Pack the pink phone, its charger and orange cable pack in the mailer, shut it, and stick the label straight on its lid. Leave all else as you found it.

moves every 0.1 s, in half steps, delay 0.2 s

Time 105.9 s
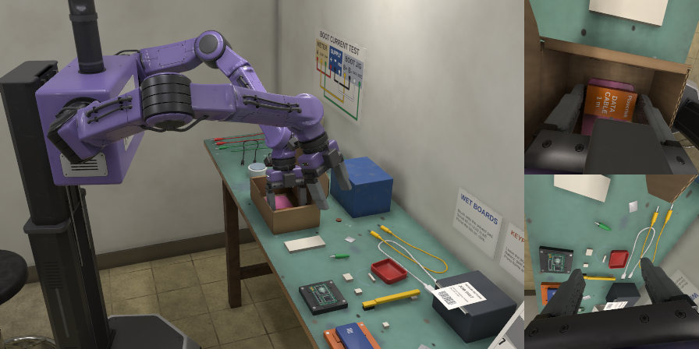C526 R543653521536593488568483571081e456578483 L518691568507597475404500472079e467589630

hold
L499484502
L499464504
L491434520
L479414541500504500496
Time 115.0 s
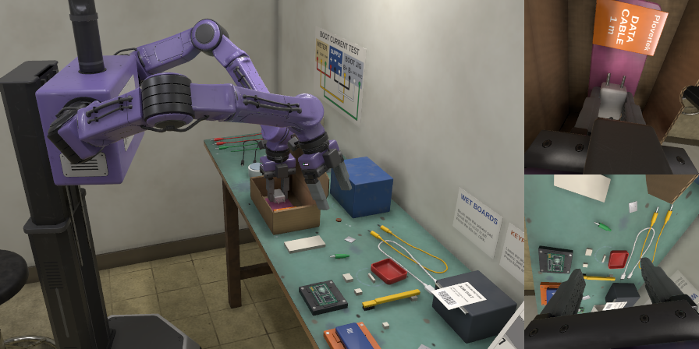C526 R543653521536593488568483572081e456578483 L512691591500600500404500472033e465581633

hold
hold
L500496500
L500478500
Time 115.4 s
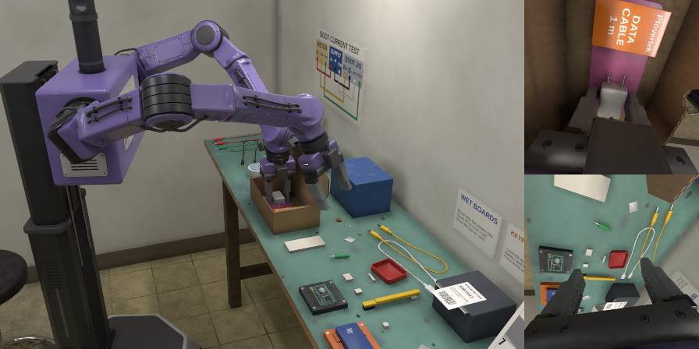C526 R543653521536593488568483572081e456578483 L512692591500600500404500472043e465582633

L500456500
L500420500
L498396499
L498398499e472446524
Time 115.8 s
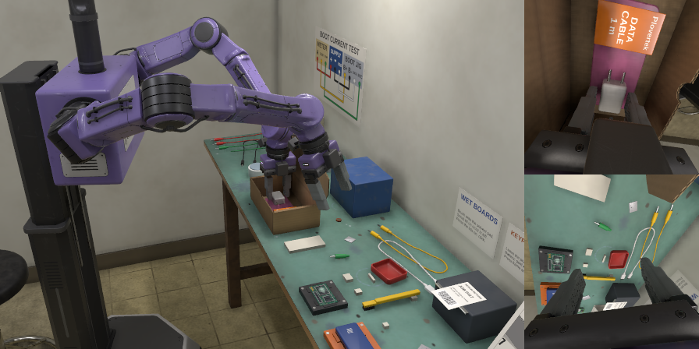C526 R543653521536593488568483572081e456578483 L512688591500600500404500472043e464580634

L497420501500500500500e478462520
L497454501e489480513
hold
hold
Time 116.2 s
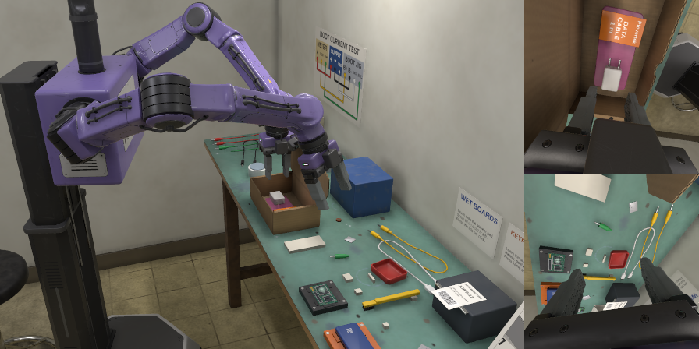C526 R543653521536593488568483572081e456578483 L511671591500600500404500472043e459570638

hold
hold
L500500500
Le510518525
Le520536550
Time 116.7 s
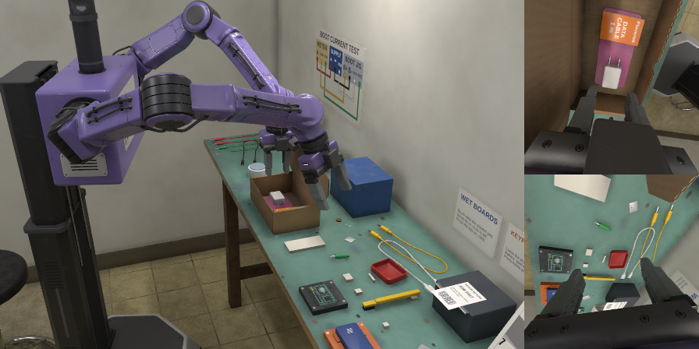C526 R543653521536593488568483572081e456578483 L511670591500600500404500472043e459569638

Le527554567
Le527562567
Le526570564
L500500500e523578559
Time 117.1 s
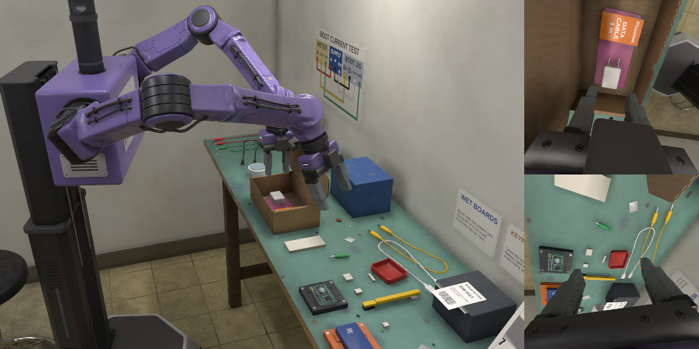C526 R543653521536593488568483572081e456578483 L511670591500600500404500472043e462574645

Le520584552
Le514582543
L502500501
Le504532512
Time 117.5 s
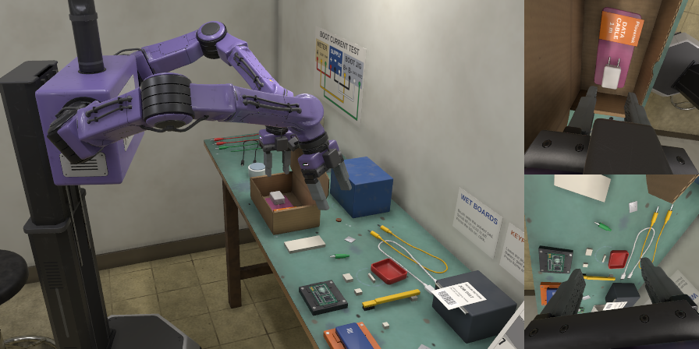C526 R543653521536593488568483572081e456578483 L511670591500600500404500472043e466591657

L500500500
hold
hold
hold
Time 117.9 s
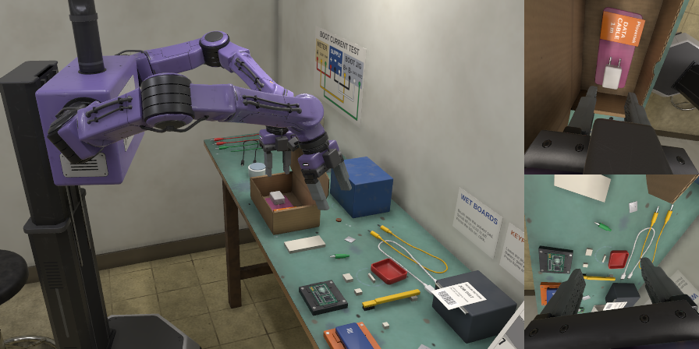C526 R543653521536593488568483572081e456578483 L512670591500600500404500472043e467595659

R500500506507504505497 L495484509498500499500
R499500515515508512500 L490466522494500498495
R499500527528514523497 L483432543489500496500
R498498542541518534500 L480406563485502495490e454466592
R496496552553524542497 L484388579481502493500
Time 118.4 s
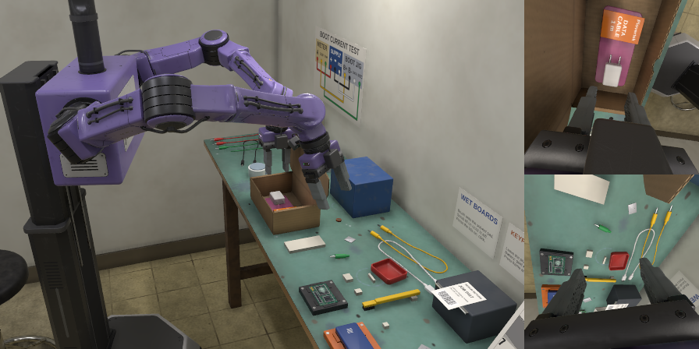C526 R543653522533594491570482569078e457579484 L511668592500600499404500472043e466594661

R498494559560526547500 L499390591479502494495
R500492559563528550497 L534416595477502494500
R500490559563528550500 L564448593477502494500
R501490556562528548497 L571480574482502496500e483530534
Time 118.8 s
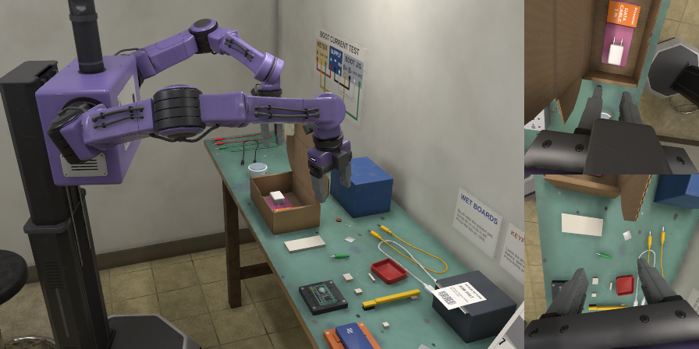C526 R543653530511598515582483554072e462586487 L509650605505599488404501472028e456588678

R503490550557526544500 L559498549488500498500
R504492537543520534497 L534502523494500498500
R501492526530514523500
R499494515515506512497
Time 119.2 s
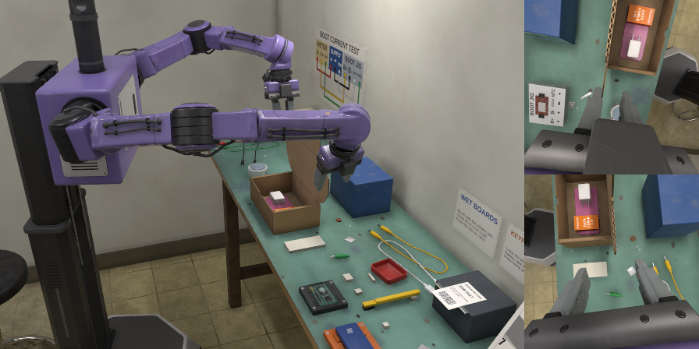C526 R543651541488586550594493534066e468597494 L519644618507597476404501473028e452591686

L499500502
R499498502502500501497
hold
R501500498500500500497
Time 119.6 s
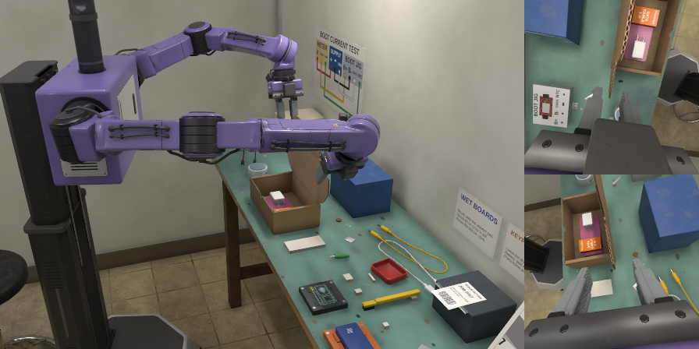C526 R543650544483577562596499528060e470602498 L521644619508597475404501473028e452592686

hold
R500500500500500500497
hold
R500500500500500500497
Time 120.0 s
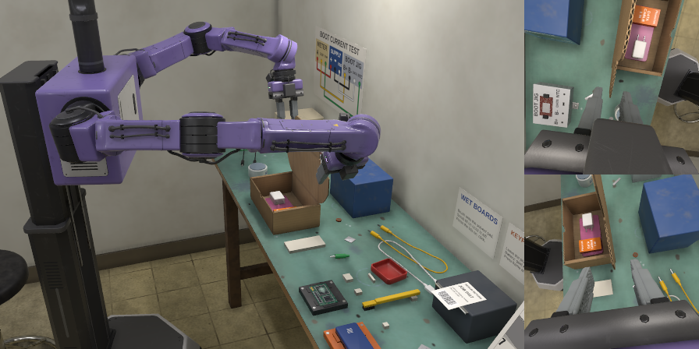C526 R543650544483576562596499528054e470602499 L521644619508597475404501473028e452592686

hold
R500500500500500500497
hold
R500500500500500500497
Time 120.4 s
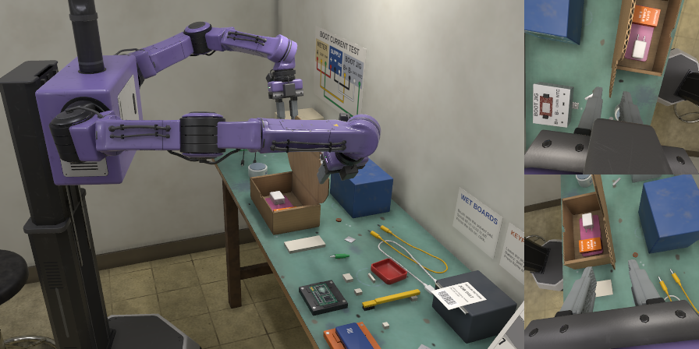C526 R543650544483576562596499528048e470602499 L521644619508597475404501473028e452592686

hold
R500500500500500500497
hold
R500500500500500500497
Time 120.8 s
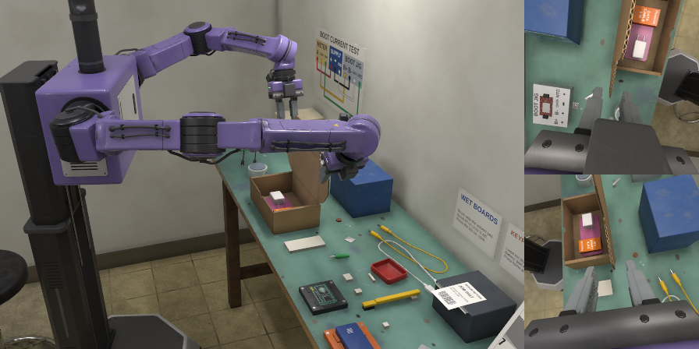C526 R543650544483576562596499528042e470602499 L521644619508597475404501473028e452592686

hold
R498500499500500500497
hold
R500498500500500500497
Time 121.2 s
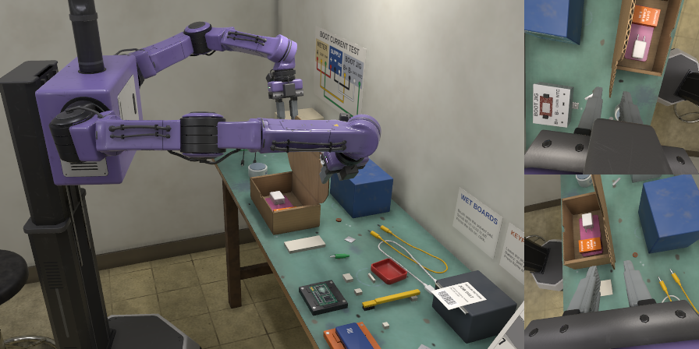C526 R543650544483576562596499528036e470602499 L521644619508597475404501473028e452592686

R500498500
R501504504500500500496 L499506497
R498514512500498500500 L500518494
R496530524500496500500 L501536490500498500500
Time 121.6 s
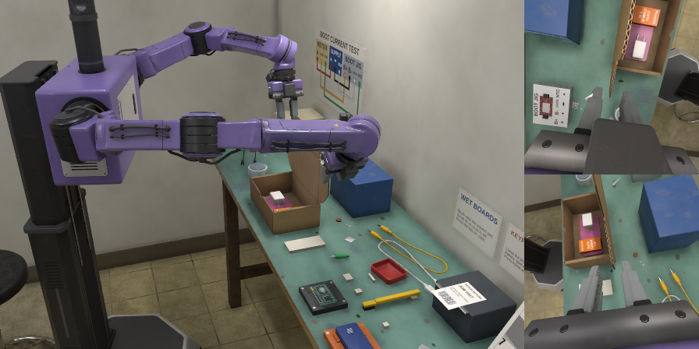C526 R543650544483576562596499528030e470602499 L521644619508597475404501473028e452592686

R491544537 L504554484
R490550541 L505560485
R490542535 L503554486
R492528523 L503534492
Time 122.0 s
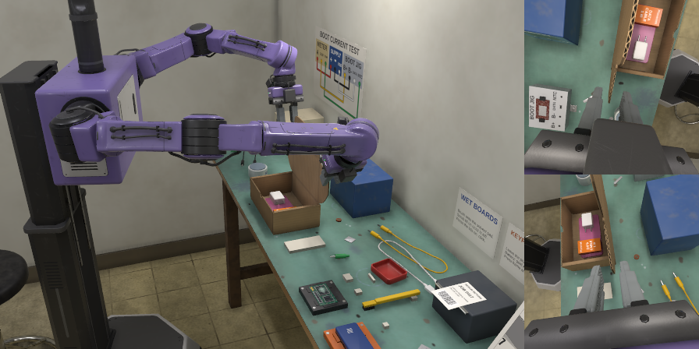C526 R542656548481576562595499530026e470605500 L522651617508597475404501472028e454595685

R495514513 L499518496
R498506506500500500497 L501508498500500500497
hold
R500500500500500500497 L500500500500500500497
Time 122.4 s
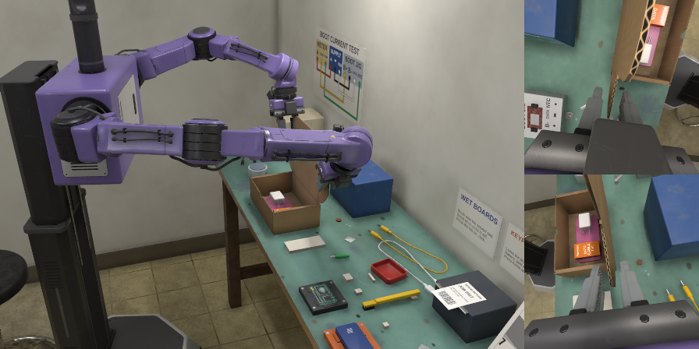C526 R541660552481576562595499530026e470606500 L522657616508597475404501472028e454596684

L500500500500500500497
R500500500500500500497 L500498500500500500497
L500498500500500500497
R500500500500500500497 L500500500500500500497
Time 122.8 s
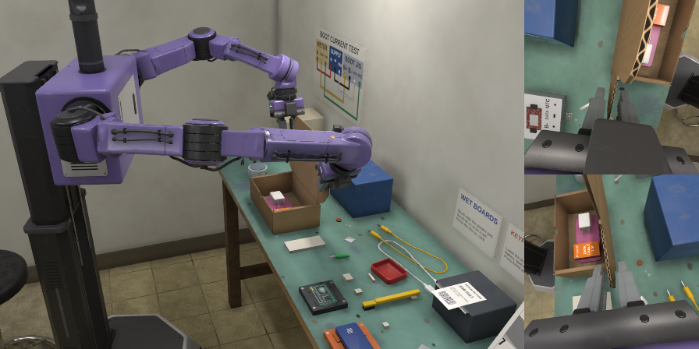C526 R541661553481576562595499530020e470606500 L522657616508597475404501472022e454596684

L500500500500500500497
R500500500500500500497 L498500499500500500497
L498500499500500500497
R500500500500500500497 L498500499500500500497
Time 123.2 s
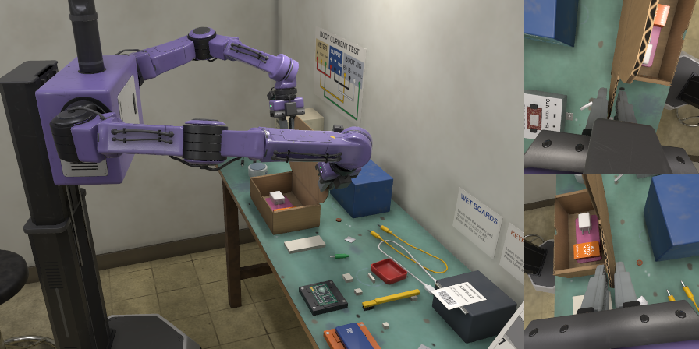C526 R541661553481576562595499530014e470606500 L522657616508597475404501472016e455596684

L500500500500500500497
R500500500500500500497 L500500500500500500497
hold
L500500500500500500497
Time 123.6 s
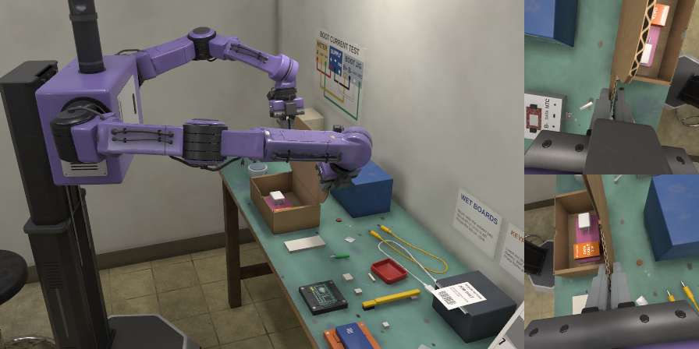C526 R541661553481576562595499530007e470606500 L522657616508597475404501472007e454596684

hold
hold
hold
R498500499500506500500 L499502497500494500500e499506502
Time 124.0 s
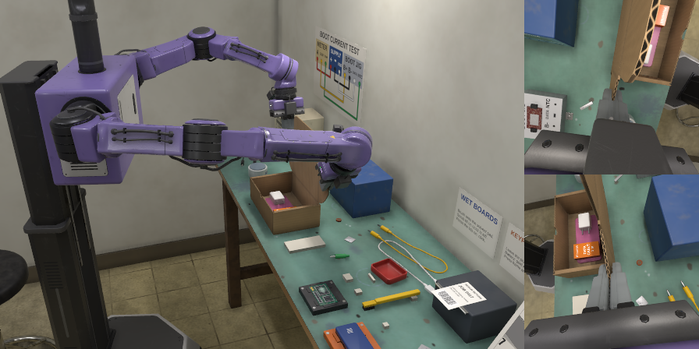C526 R541661553481576562595499530006e470606500 L522657616508597475404501472002e454596684

R494500498500516500500 L497502497500484500500
R488500498500534500500 L491502495499466502500
R482500498500554500500 L486502491499446502500
R477500498500570500500e443464386 L483502488499432502500e490478505
R474500501500578500500 L482502485499422502500e494476500
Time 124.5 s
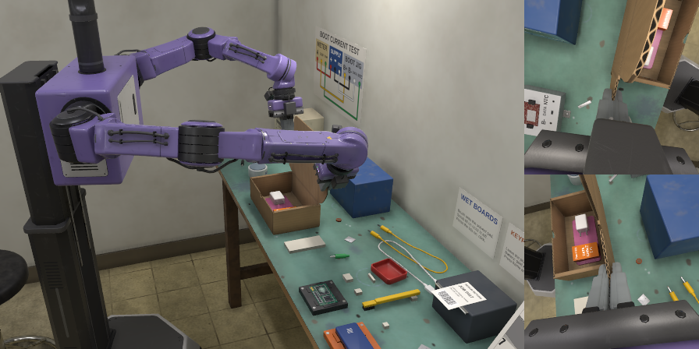C526 R540661552490577563599499517006e466604488 L521657616511597476408501460002e453595685

R473500505502580501500 L483502483499418502500
R473500510502582501500 L485502482499418502500
R476500515502578501500 L488502481499422502500
R479500518502570501500e481408517 L492502482499428502500
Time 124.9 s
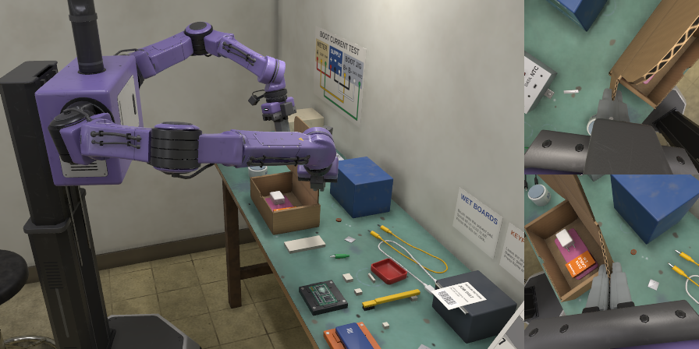C526 R536661552519577561596499471006e456596473 L518657613521596483436501424002e452590685

R483500517502564501500 L493502483499434502500
R486500514500552500500 L497502486499446502500e512474466
R490500511500540500500 L498502489499460502500e512484472
R493500508500532500500 L499502491499468502500
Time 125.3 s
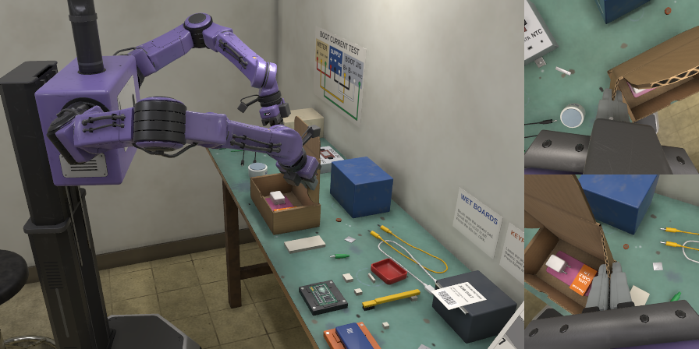C526 R532661554541576550577500437006e454583476 L517657611526596492469501405002e454584680

R496500505498528499500e495422598 L499502491500472500500
R494502504498528499500e496452571 L499502491500472500500
R494504506498530499500 L499502491500470500500
R488506509502538494500 L497504486500462494500
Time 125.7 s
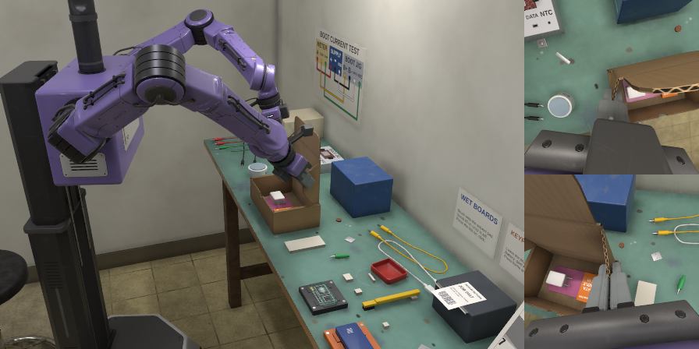C526 R531661556552576539559500420006e453564494 L516657609527596499494501400002e455580675

R488508510504548489500 L493506483500452487500
R484512509507550479500 L488510481501452479500e504468455
R483516507511544468500 L481514483503458469500e502466452
R482520502515528459500 L474518484505474462500e500466451
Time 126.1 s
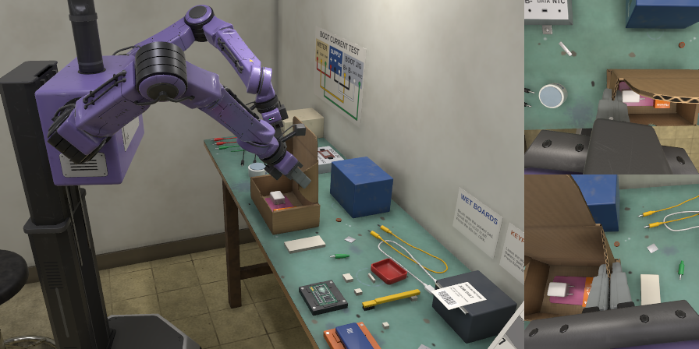C526 R528661558563573526538500408006e455570490 L515658606532595507519501402002e456575668

R482524498516512455500 L471522487509488457500e499468449
R483526494513500452500 L472524490514502456500e502476446
R484526492511492453500 L471526492515508457500e506484443
R486524493507490458500 L477524494515512465500
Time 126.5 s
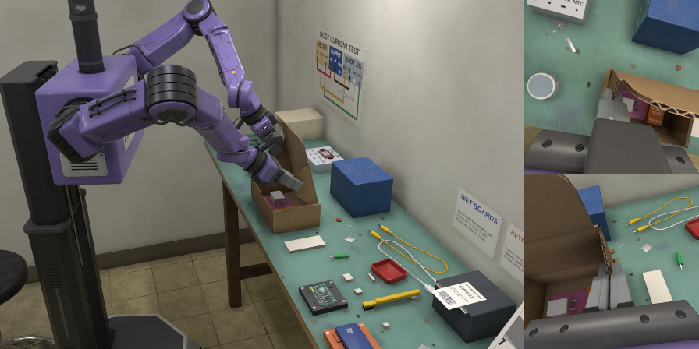C526 R524664558582554521524502403006e459581487 L511661604552583517533499406002e456569659

R489518494503490467500 L482520496511510474500
R493512495501494479500 L488512498508506484500
L494506500505504493514
hold
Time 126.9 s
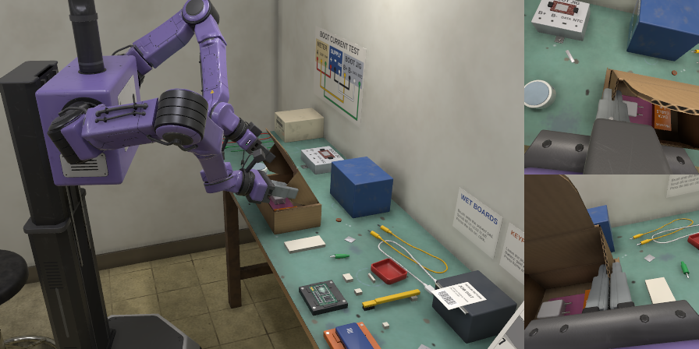C526 R522668557591532528529500404006e462589486 L507665603570568520528500404002e458568650

L498500499499500502500
L492494497
L480482495
L464460489503506503500
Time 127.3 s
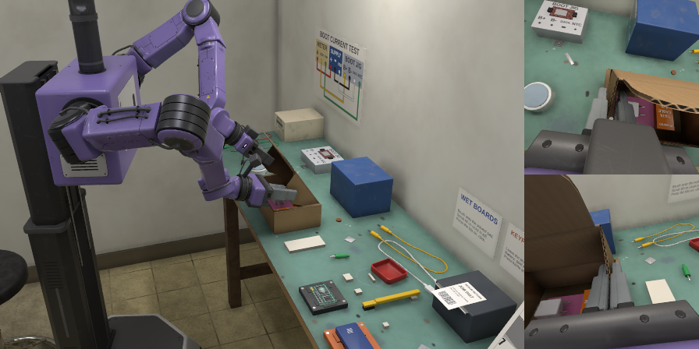C526 R521669557591530528530499405006e462590486 L507665603572567520527501404016e458568649

L445436482507516509507
L440414478513534517500e446452555
L443400475520552528510e440462589
L469402474526566535500e451488601
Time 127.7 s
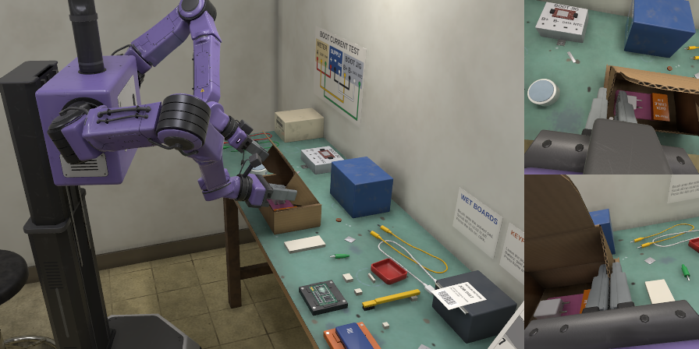C526 R521669556591530528530499405006e462590486 L500657601571569518521504402023e451561653

L504414472528574540511e475514587
L543432469530576541500e504536561
L571444468530576541511e530548530
L586452467530578541500e546552497
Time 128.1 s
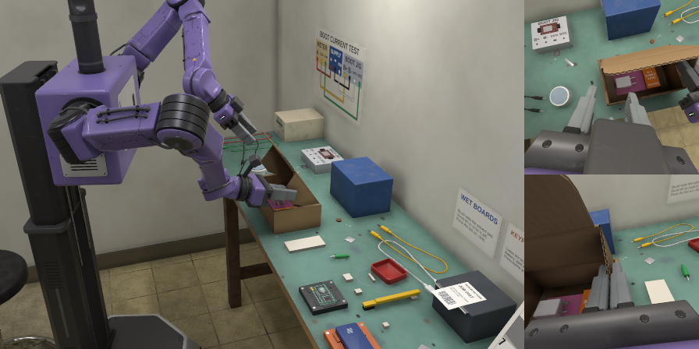C526 R521669556591530528530499405006e462590486 L495641596559581504480519404044e446561668

L590454468530578541510e553550470
L587460470528578540500e556546444
L580466471528576540500e557544423
L566492470524568534500
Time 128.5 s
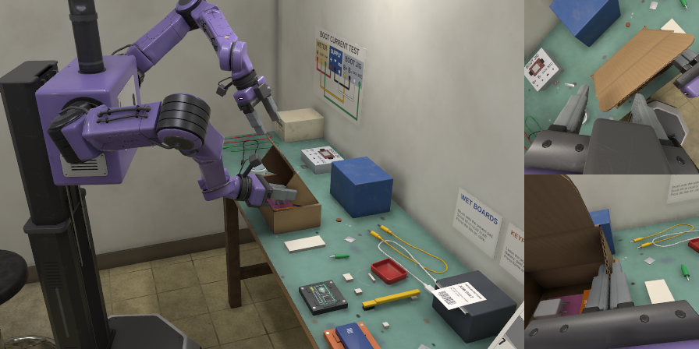C526 R521669556591530528530499405006e462590486 L510632590537593498434524428065e455570665

L546530466520556528500
L526554469515540518500
L513556475510526512500
L505538485507514505500
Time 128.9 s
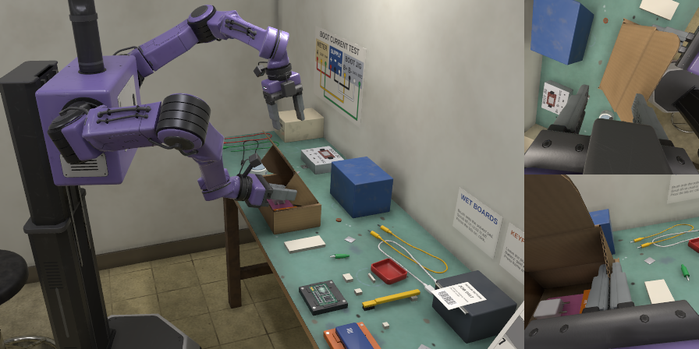C526 R521669556591530528530499405006e462590486 L521633585515599501408515463065e463578650

L502520494
L501506498
hold
hold
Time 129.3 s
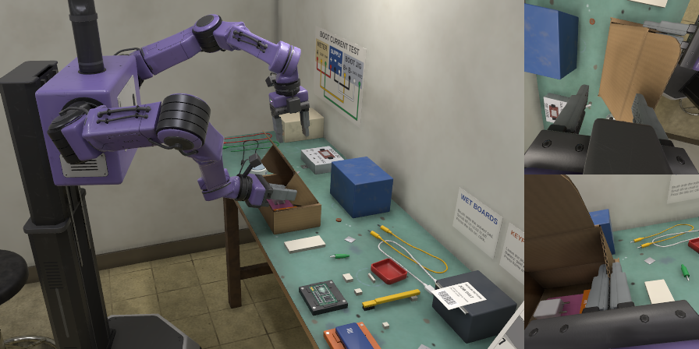C526 R521669556591530528530499405006e462590486 L522639582512599504405512472065e465581647

hold
hold
L501500503
L503500503
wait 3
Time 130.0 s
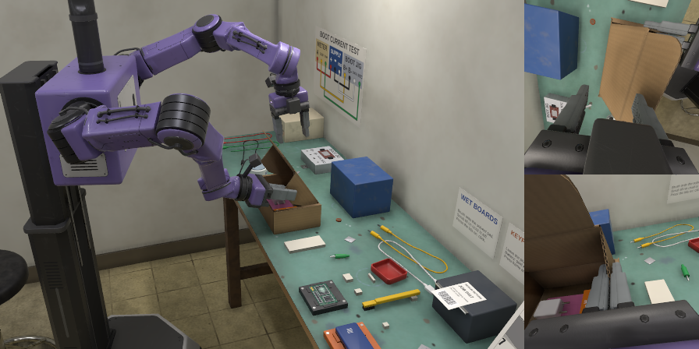C526 R521669556591529528530499405006e462590486 L522639582512599504405513472065e465581647

L498502499
L489506496
L477512492499500502500e501506509
L467522490496500511500
L462536488493500521500
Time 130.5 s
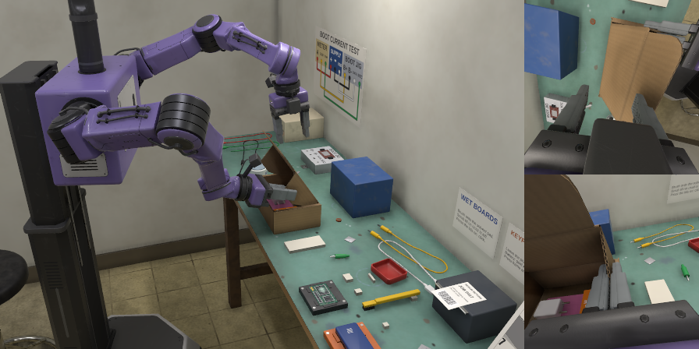C526 R521669556591529528530499405006e462590486 L522639582512599504405513472065e465581647

L465546490492500527500
L471554492492502527500
L480560495492502527500
L491562497492500527500
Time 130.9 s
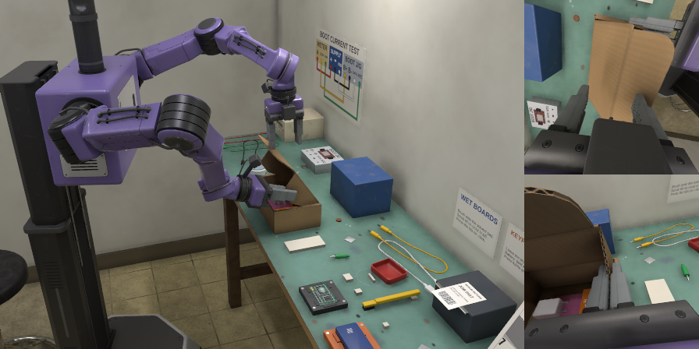C526 R521669556591530528530499405006e463590486 L516644580503600500404503471065e466584648

L500554500493500525500
L506546502494500521497
L502530501496500518500
R498498499501500498510 L498518499496500511497
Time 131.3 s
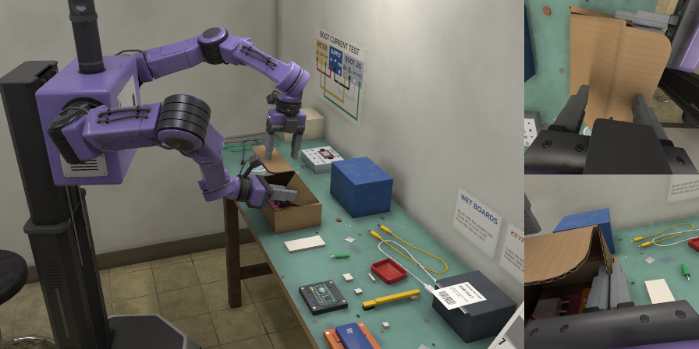C526 R521669557591530528530499405006e463590486 L514654580485599496405485472065e468591646

L494508498497500508500
L496504499499500502497
hold
R498502499 L504504501
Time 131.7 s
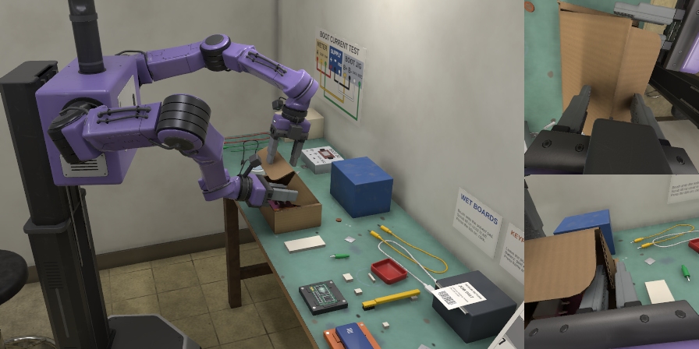C526 R521669557591529528530499405016e463590486 L513657579476597493407474473057e469595644

R489498496
R472492490
R450482480
R438474465500500500509
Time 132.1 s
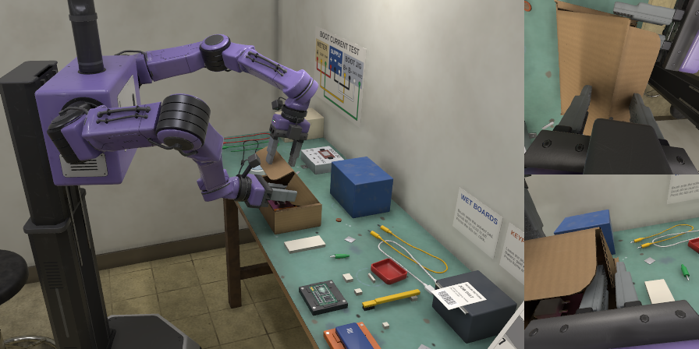C526 R521669556591529528530499405016e462590486 L513657579476597493407474473057e469594644

R458472438e450468438
R492470414500500500508e430470422 L504504501501500498497e501506504
R519472399e414474414 L502506501503500492500e503502510
R529472396500500500503e409482416 L502510501505500487497
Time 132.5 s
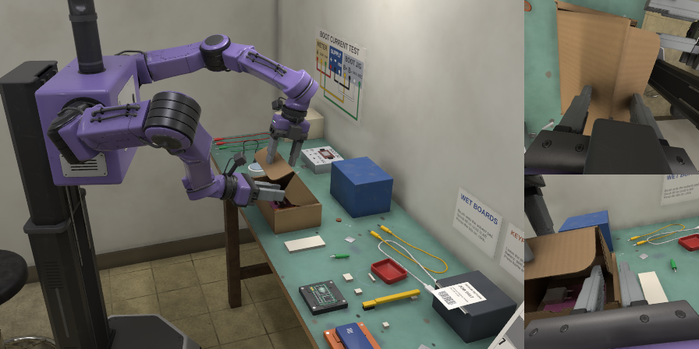C526 R512665550591529528530499405025e457586479 L513657579476597493407474473057e469594644

R525478413 L500514500507498475500
R518484438 L498518499510500467497
R511494468 L496520499512500460500
R507498487 L496522501513500458497
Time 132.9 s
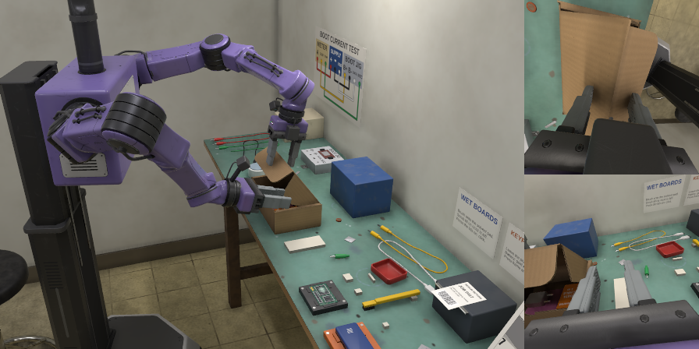C526 R515660533591529528530499405036e442582465 L513658579482598495406481472053e469594646

L496526501512500453500e491472514
L494528500512500453497e492474506
L490530499512500455500e493476495
L488530498512500460497e495476485
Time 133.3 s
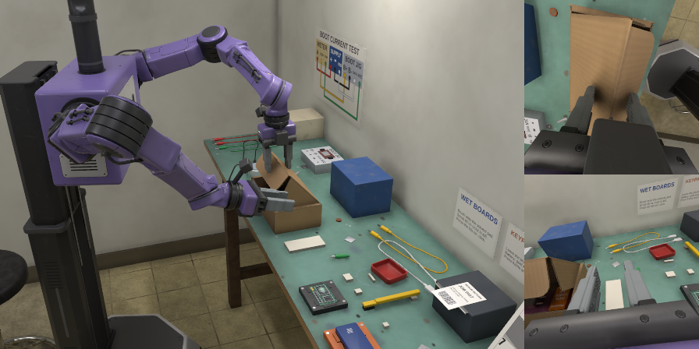C526 R516659529591529528530499405036e439582462 L511662579510599503405511472045e467587649

L488532498512500462500e495480477
L488534498511500464497
L488534498511502464500
L490530499511502468500
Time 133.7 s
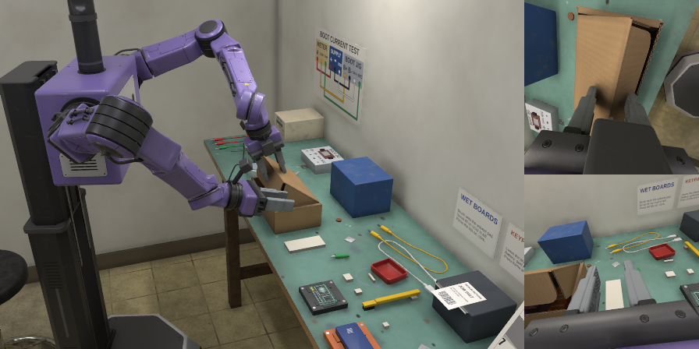C526 R516659529591529528530499405036e439582462 L509666578531595509410533473043e466584647

L494520498507500479500
L498510499503500491500
hold
hold
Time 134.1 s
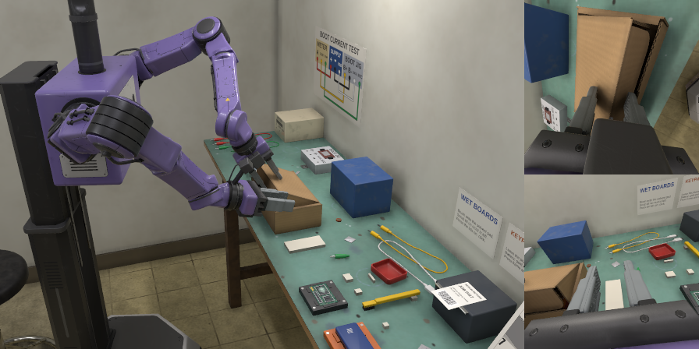C526 R516659529591529528530499405036e439582462 L507671578549586514418551476041e465582641

hold
L500500500500500500500
hold
hold
hold
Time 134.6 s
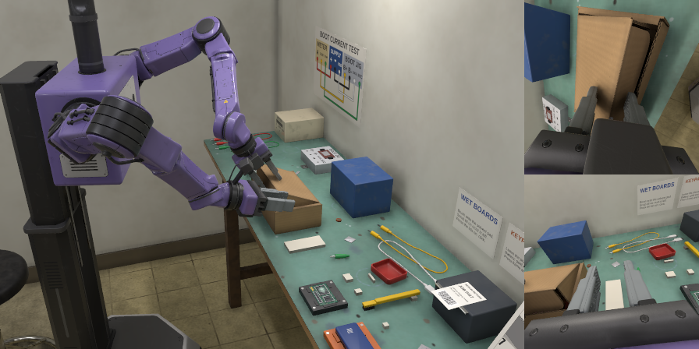C526 R517659529591529528530499405036e439582462 L507671578550585515418552475041e465581640

hold
L500506500502500494500
L498512499503500492503
L496512499501500503500
L496508499496500518506
L492506499488500540500
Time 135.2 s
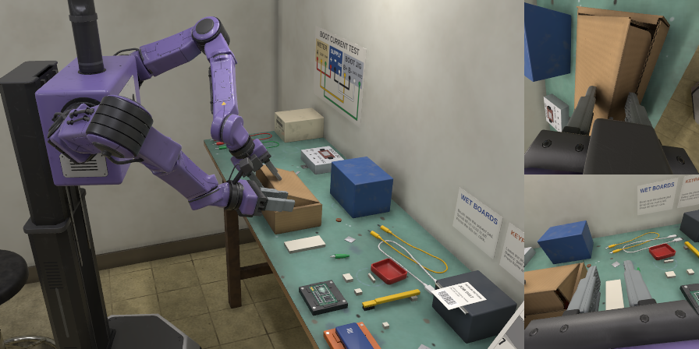C526 R516659529591529528530499405036e439582462 L507672577552584515420555476045e465581639

L488504498482500557504e513542553
L482512496479500571500e516558550
L482518496478500573500e519574536
L485526495482500563500e515566518
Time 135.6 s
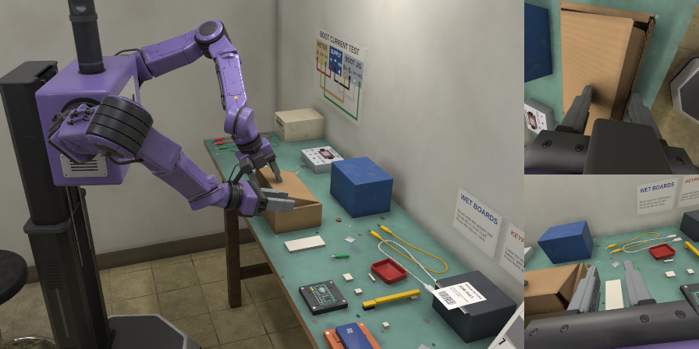C526 R517659529591529528530499405036e439583462 L505673577526596508408527472055e467587646

L489528496484500550500e513560507
L492524497491500531500
L496518499
L498500499
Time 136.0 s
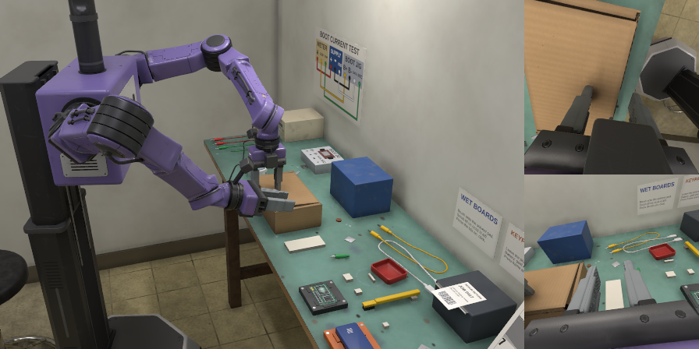C526 R517659529591529528530499405036e439582462 L503677576495600499404495471055e469596648

L497476501
L496444511
L494422528501500498503
L489428562501500496500e478458567
